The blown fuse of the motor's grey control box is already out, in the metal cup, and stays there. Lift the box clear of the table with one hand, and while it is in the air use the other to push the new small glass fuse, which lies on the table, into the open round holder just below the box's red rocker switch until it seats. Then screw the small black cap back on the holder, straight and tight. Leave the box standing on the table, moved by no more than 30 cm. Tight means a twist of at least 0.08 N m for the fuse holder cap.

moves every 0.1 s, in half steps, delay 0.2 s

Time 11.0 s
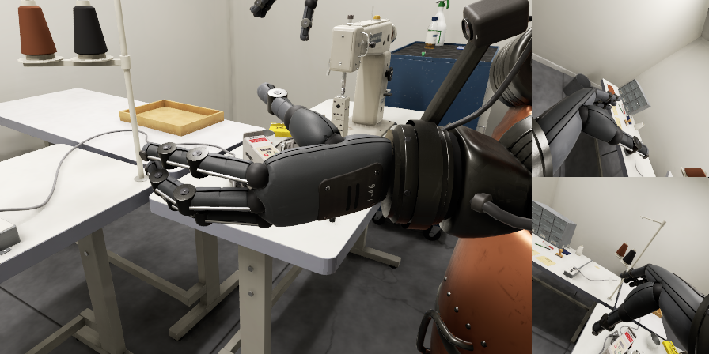C526 R509515418452587489424465555080t513490603i518589604m503590605r489590602e620452403 L496527316429483569570472566080t513510603i518411604m503411605r489410602e574460296

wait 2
R498502506503500499500
R496506514507500497500
R490510522512498496500
R486514532517498492500e469492504
R484518542521498490500e458490501
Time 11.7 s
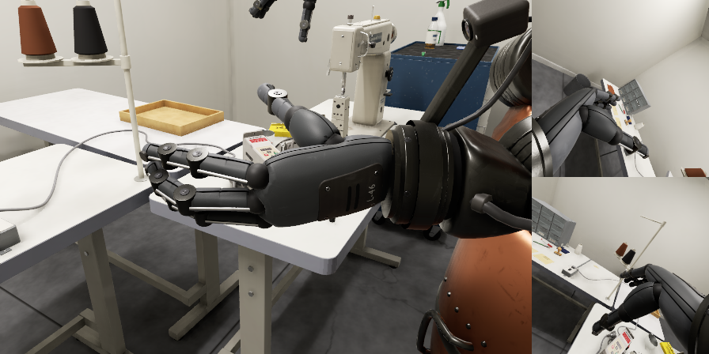C526 R508517420453588493423464553080t513490603i518589604m503590605r489590602e618452405 L496527316429483569570472566080t513510603i518411604m503411605r489410602e574460296

R483524548524496489500e454492508
R481530555528494490500e449496516
R478534562529492488500e442498519
R479538565533490486500e438500522
